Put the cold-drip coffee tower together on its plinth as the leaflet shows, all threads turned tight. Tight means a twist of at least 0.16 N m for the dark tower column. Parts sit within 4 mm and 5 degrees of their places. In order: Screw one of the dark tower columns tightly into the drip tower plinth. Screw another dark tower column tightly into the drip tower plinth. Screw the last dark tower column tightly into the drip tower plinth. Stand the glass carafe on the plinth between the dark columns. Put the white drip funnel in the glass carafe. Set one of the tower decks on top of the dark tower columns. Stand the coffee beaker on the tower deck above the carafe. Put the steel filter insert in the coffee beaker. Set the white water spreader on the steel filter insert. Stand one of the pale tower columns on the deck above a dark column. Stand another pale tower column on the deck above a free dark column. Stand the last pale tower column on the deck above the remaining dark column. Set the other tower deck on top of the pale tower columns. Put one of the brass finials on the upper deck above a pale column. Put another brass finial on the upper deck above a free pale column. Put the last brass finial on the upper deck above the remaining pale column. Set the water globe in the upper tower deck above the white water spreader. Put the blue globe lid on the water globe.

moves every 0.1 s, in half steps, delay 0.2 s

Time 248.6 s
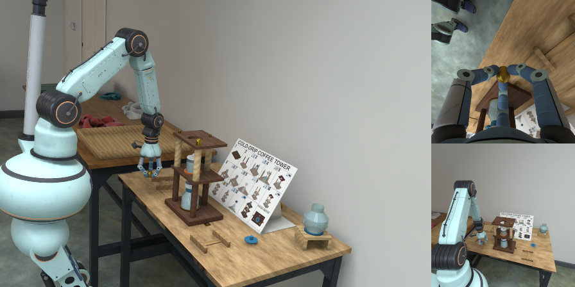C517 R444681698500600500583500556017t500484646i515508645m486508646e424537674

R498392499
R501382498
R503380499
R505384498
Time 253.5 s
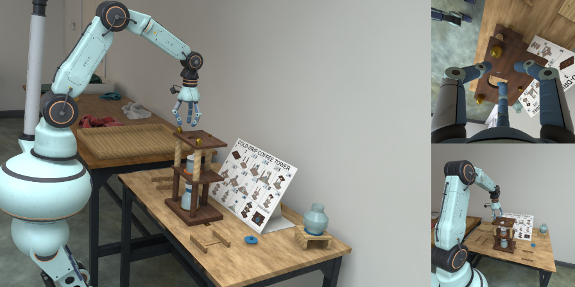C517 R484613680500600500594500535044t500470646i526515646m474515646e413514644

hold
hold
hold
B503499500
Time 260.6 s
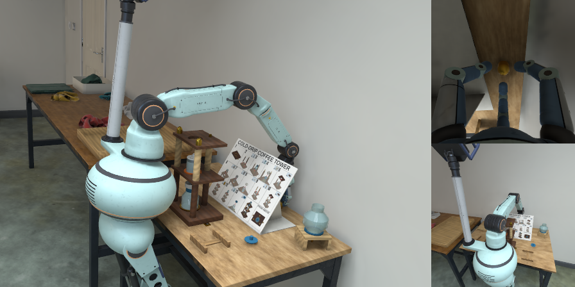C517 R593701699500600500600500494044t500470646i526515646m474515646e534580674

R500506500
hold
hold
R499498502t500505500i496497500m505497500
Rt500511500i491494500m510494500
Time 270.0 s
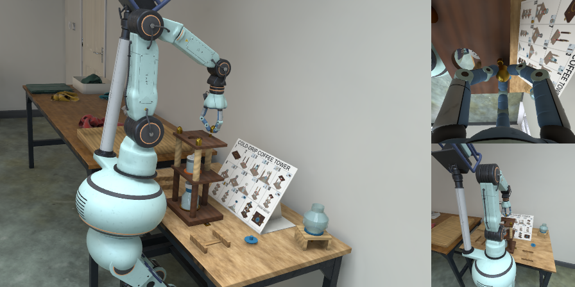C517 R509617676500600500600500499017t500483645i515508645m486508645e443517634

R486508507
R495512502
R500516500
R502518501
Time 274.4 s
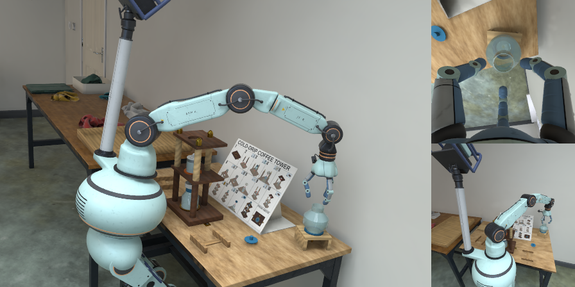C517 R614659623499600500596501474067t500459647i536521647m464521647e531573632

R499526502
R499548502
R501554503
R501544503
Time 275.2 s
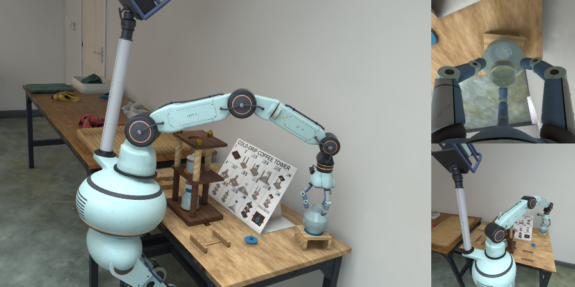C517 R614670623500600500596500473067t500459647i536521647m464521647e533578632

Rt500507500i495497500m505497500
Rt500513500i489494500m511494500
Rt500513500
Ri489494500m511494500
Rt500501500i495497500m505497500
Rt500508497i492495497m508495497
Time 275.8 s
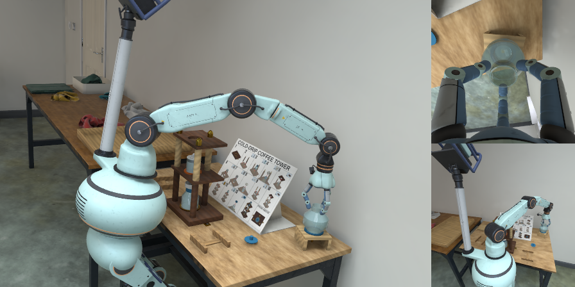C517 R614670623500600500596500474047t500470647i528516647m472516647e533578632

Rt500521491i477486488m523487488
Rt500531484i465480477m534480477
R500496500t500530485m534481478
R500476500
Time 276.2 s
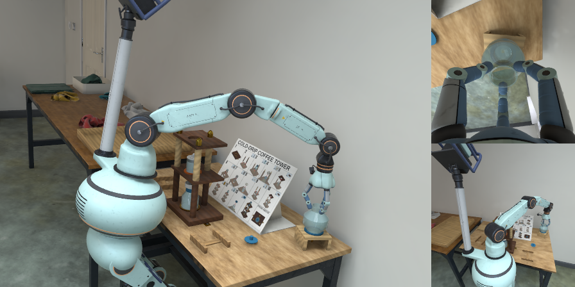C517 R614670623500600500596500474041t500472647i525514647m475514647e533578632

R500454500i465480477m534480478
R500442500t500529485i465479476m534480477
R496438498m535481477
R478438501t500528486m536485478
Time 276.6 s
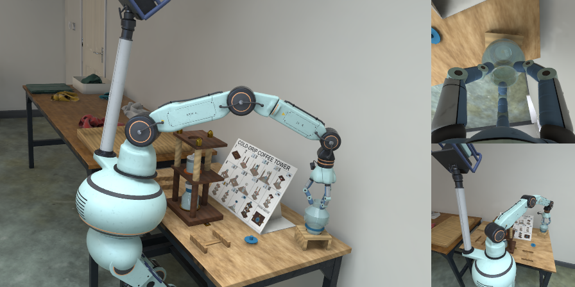C517 R614664623500600500596500474040t500473646i525515647m475512646e532576632

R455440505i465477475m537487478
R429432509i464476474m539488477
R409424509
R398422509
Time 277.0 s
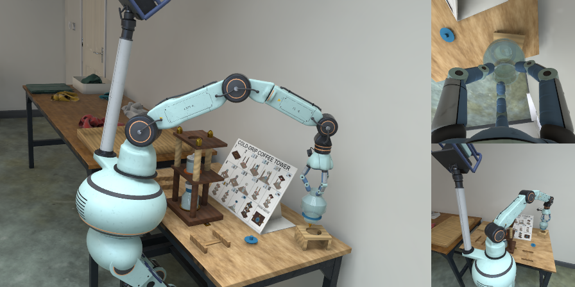C517 R608651624500600500596500473040t500475645i526517647m474510645e526564633

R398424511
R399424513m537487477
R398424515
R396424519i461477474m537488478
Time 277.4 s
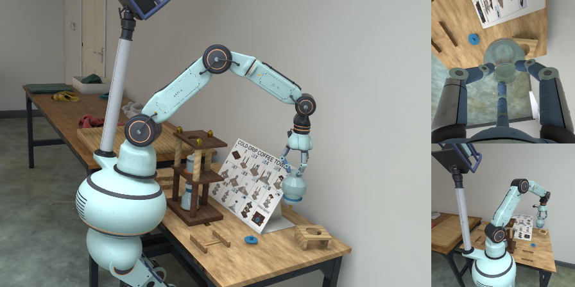C517 R586634626501600500596499474039t500476645i528516647m476512645e508541636

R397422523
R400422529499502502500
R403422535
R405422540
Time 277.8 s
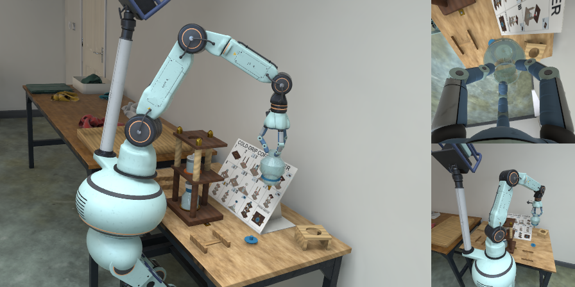C517 R563618630501600500596499473040t500476645i529515647m477513645e485526640

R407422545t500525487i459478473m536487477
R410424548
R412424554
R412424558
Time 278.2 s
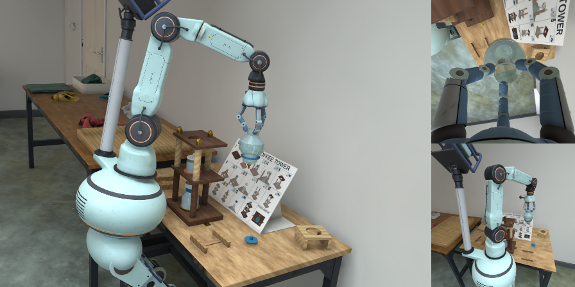C517 R543601638501600499596499473040t500476645i530515647m478514645e460519643

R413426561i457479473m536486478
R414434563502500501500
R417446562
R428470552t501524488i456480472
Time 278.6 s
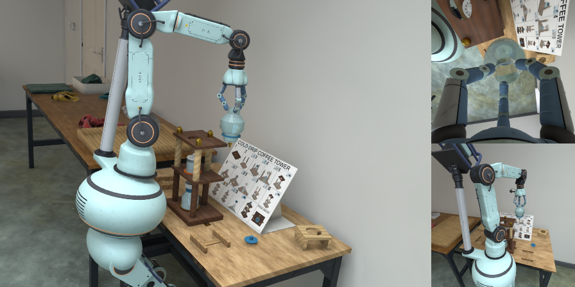C517 R526587649501600499596499473040t500476645i530515647m478514645e439518642

R446498540
R467520527
R482532516t501523489
R493524506
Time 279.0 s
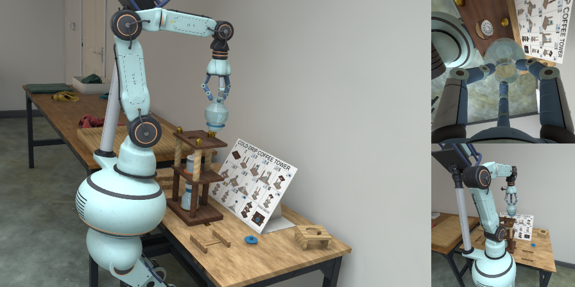C517 R509582660501600499596499473039t500477645i530515647m478515645e426519634

Rt501522489i457480472m535486479
hold
Rt501521490i457481473m535487480
R497498503
R483498508
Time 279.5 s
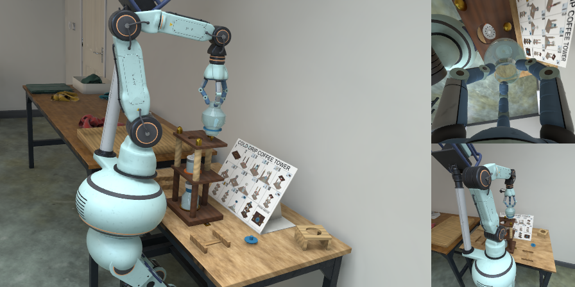C517 R507586661501600500596499473040t500477645i529516647m478514645e425520632

R463496515501500498500t501520491
R446496520503500497500
R433496524t501519491i458481473m534488480
R440496522503500499500t501519491
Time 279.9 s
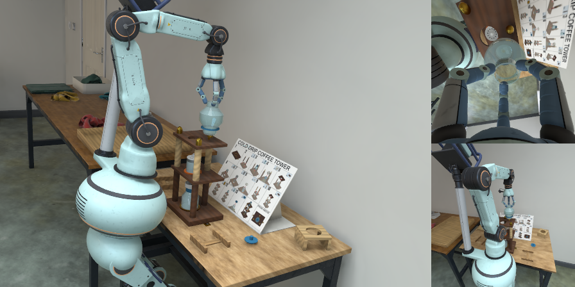C517 R504586663501600500596499473040t500477645i529516647m477515646e423520628

R455498518503500499500t501519492i458482474m534488481
R476504511t501518492m534489481
R491510505t501518492
R499518502t501517492i459482474m533489482
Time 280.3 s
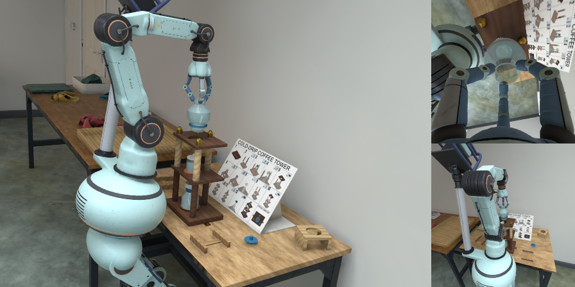C517 R492585667503600501596498473040t500477645i529516647m477515646e419523615

R502524501t501517492i459482475m533490482
R500528500t501517493
R500528500t502516493i459483475m533490483
R500528500t502516493
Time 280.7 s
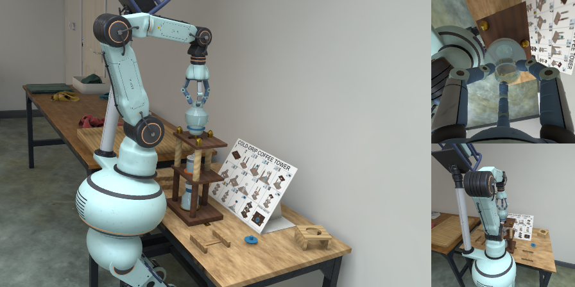C517 R490589668503600502596498473040t500477645i529516647m477514646e419523614

R500528500t502516493m532491483
R500526500t502515493
R500526500t502515494i460483476
R500516500t502515494m532491484
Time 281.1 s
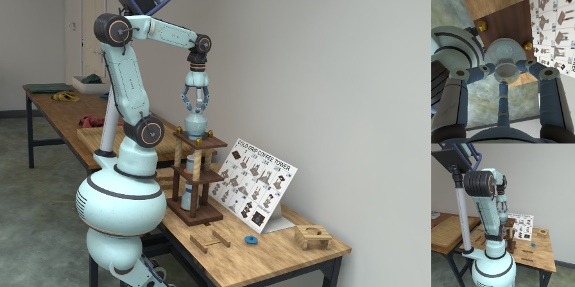C517 R490596668503600502596498473040t500477645i529517647m477515646e420523615

Rt502514494m532492484
Rt502514494
Rt502514494
Rt501510496i469485484m523490489
Rt500504499i488495497m509498498
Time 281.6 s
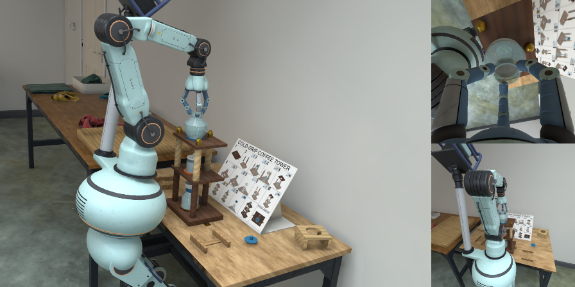C517 R490599668503600502596498473040t500477645i529517647m477515646e420523615

R500500500t500499500i501501500m499501500
Rt500497500i502502500m498502500
Rt500495500i504502500m496503500
Rt500481500i512507499m486508500
hold
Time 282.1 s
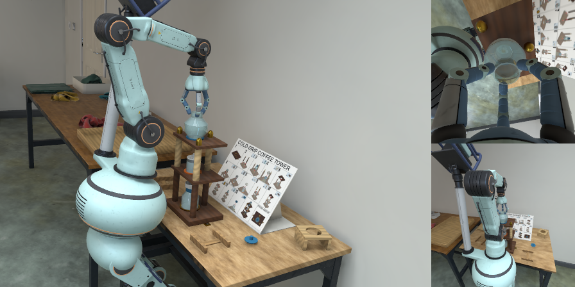C517 R490599668503600502596498473044t500475646i531518647m475515646e420523615

Rt500488500i505503499m490505500
Rt500502500i497499499m502498500
R500486500t500511501i490494500m510494501
R500466500i490494500m510494500
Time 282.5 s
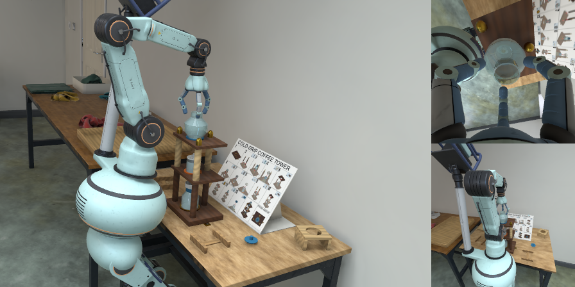C517 R490599668503600502596498473073t500457646i541524647m463522646e420523615

R503446497t500510500i490494500m510494500
R510434491i491495500m505497500
R520448483500502500500t500504500i496498500m504498500
R533476473500506500500i496498500
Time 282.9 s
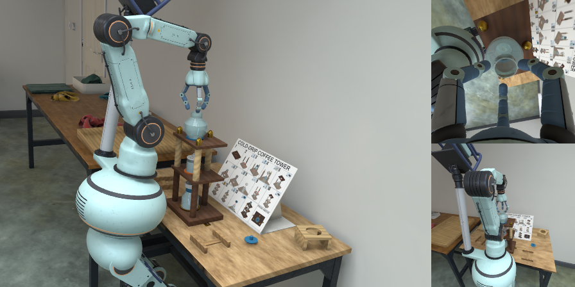C517 R490592668503600502596498473051t500468647i531518646m472516647e419523615

R547516461500506500500t500503499i497498499m504497499
R560550452497508501500t500501500i498499500m500499500
R567576446497510501500t500499500
R569592445498512499500m499501500
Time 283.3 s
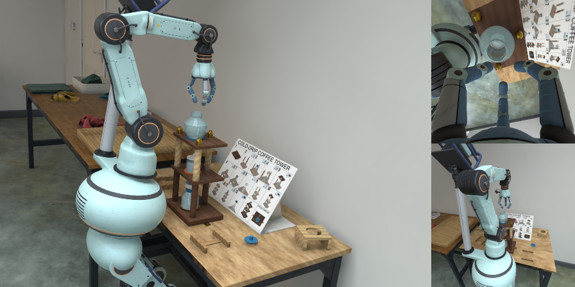C517 R497587662503600502595498470040t500472646i525515646m476514647e417522625

R567598446498514499500t500499500
R564600447498514499500
R564602447498516499500
R566604448498516499500
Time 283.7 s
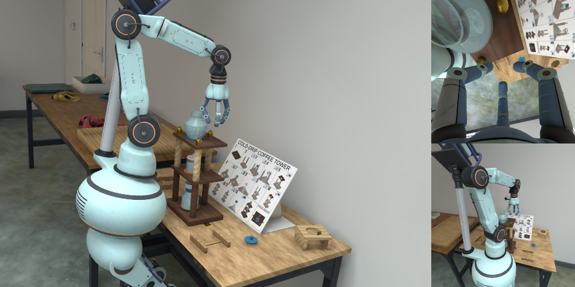C517 R512605651501600502592499461040t500472646i524514646m476514646e428519639

R566602448498516499500
R567604446498518499500
R564604447498518499500
R563604449498516499500
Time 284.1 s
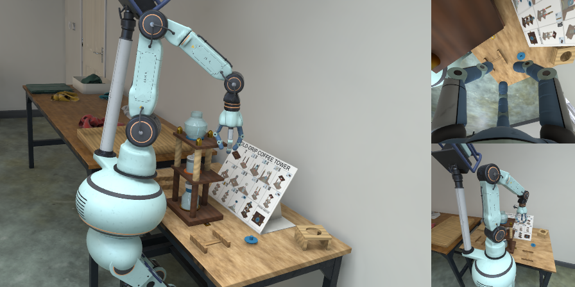C517 R527627640500600501587500451040t500472646i524514646m476514646e453518644

R562606451499514497500
R562608452499514497500
R553612457498512499500
R549618462498510499500
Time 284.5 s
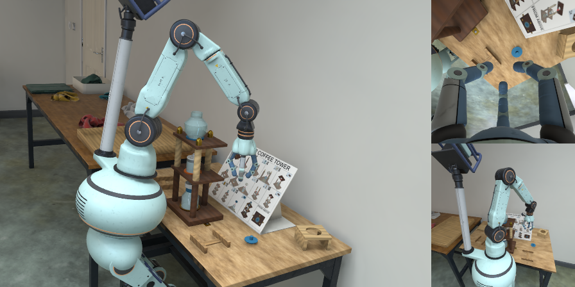C517 R541650628500600501580500440040t500472646i524514646m476514646e481525640

R541620470499508497500
R532622477501506498500
R519604486
R509578495499502497500
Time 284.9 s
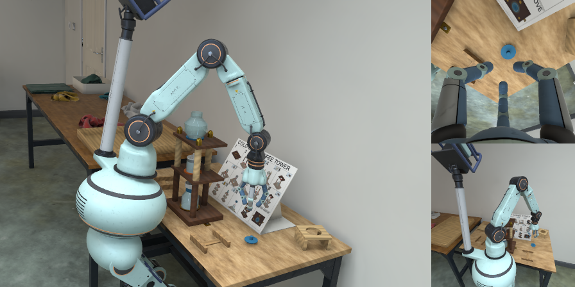C517 R551675620500600500575500434040t500472646i524514646m476514646e505539634

R502544501
hold
hold
hold
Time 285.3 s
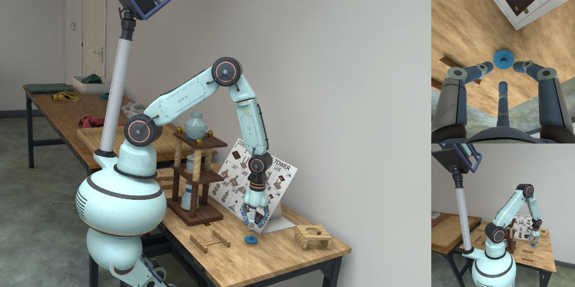C517 R554691618500600500574500433040t500472646i524514646m476514646e517551631

R502510501
R503522499
R501534498
R500540500
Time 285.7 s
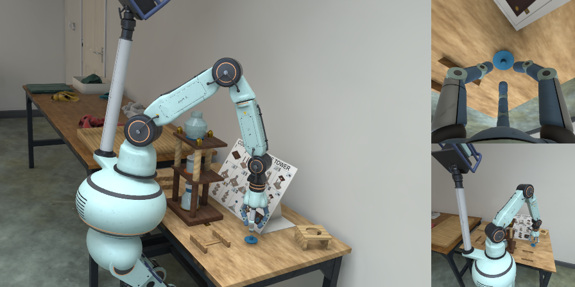C517 R554693618500600500574500433040t500472646i524514646m476514646e518552631

R500538500
R500532500
R500520500500500500500
hold
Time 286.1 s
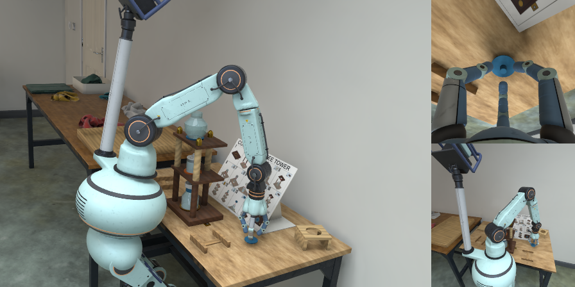C517 R554701618500600500574500433040t500472646i524514646m476514646e522558630

hold
hold
Rt500504500i496498500m504498500
hold
Rt500504500i496498500m504498500
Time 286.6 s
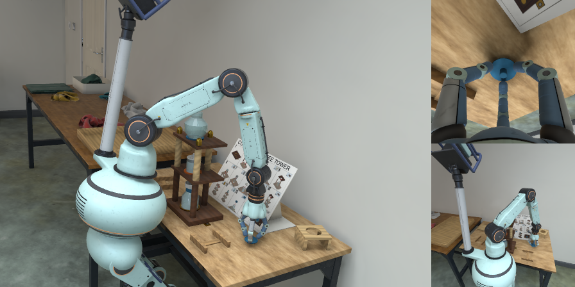C517 R554703618500600500574500433040t500472646i524514646m476514646e523560630

Rt500504500i496497500m504498500
Rt500504500i496497500m504498500
Rt500504500i496497500m504497500
Rt500504500i496498500m504497500
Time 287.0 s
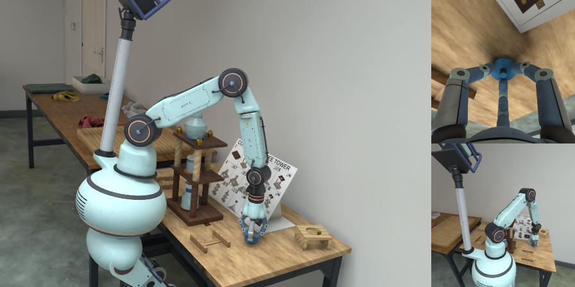C517 R554703618500600500574500433031t500477646i520512646m480512646e523560630

Rt500504500i496498500m504497500
Rt500504500i496498500m504498500
Rt500504500i496498500m504498500
Rt500504500i496498500m504498500
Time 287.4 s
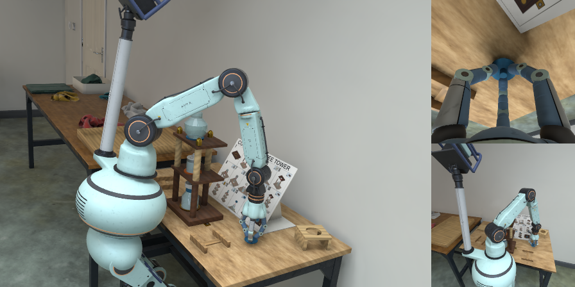C517 R554703618500600500574500433021t500481646i516509647m484509646e523560630

Rt500504500i496497500m504497500
Rt500504500i495497500m501500500
Rt500501500i498499499m502499499
Rt500504498i493496496m507496496
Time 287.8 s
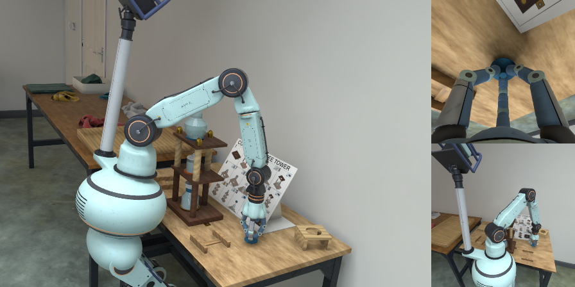C517 R554703618500600500574500433011t500486647i512507647m488507647e523560630

Rt500508496i489494493m512493493
R500496500t500507496i490494494m511494494
R500488500
R500466500
R497434501t500507496i490495494
